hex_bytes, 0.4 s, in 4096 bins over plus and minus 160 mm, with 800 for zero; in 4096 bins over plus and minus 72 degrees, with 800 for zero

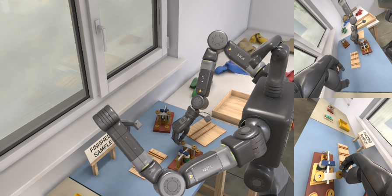R 132 1067 1236, -2 100 -1, -91 -2 -41, 0, tips 6 51 119, 23 62 124, 6 58 126, -10 43 56, -22 42 51. L -116 824 955, 0 100 1, -25 1 -97, 17, tips 15 -24 124, 15 -69 126, 7 -43 74, -10 -40 66, -21 -40 59. Base. Camera 1167, -2 54 84, 100 4 0

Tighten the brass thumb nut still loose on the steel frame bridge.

7FC7F58028047FB9A8FFF80083E7EB7FE7E37FF8067E27F38008008008008008008007FC7FF800800800D2C800800800800800800800800800800800800800800800800800800
